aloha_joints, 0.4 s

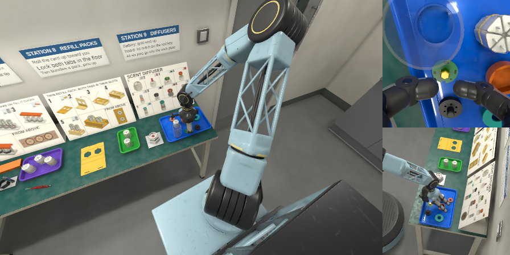R joints 52 45 46 124 121 -37 -125, 572 -123 37, 0 0 -100, 96 -29 0, 17, tips 0 -22 158, 30 122 160, 0 19 160, -30 124 157. Torso joints 500. Camera 6 166 845, 54 -30 -79, -49 -87 0
[0.900, 0.790, 0.807, 2.167, 2.109, -0.637, -2.184, 0.11, 0.000, -0.022, 0.158, 0.030, 0.122, 0.160, 0.000, 0.019, 0.160, -0.030, 0.124, 0.157, 0.500]

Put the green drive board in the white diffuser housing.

[0.891, 0.818, 0.804, 2.150, 2.118, -0.666, -2.205, 0.11, 0.000, -0.021, 0.157, 0.030, 0.126, 0.156, 0.000, 0.019, 0.160, -0.030, 0.125, 0.157, 0.500]
